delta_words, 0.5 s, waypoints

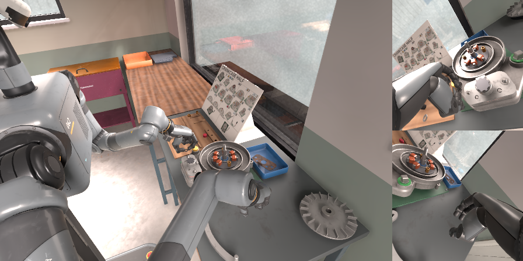R 118 570 388, -1 100 -2, 70 2 71, 30, tips 17 24 124, 26 70 125, 6 70 125, -13 40 67. L -87 579 681, 0 100 -1, -83 0 -56, 4, tips 18 -31 107, 25 -58 109, 6 -44 68, -13 -41 60. Base. Camera 702, -5 58 82, 100 8 0

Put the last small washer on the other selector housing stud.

R right 0 close 1t500500500i500500501m500500500r500500501 L right 3 down 10 near 12 ccw 2 close 3t500497500i500502499m500500500r500500500 B500500500
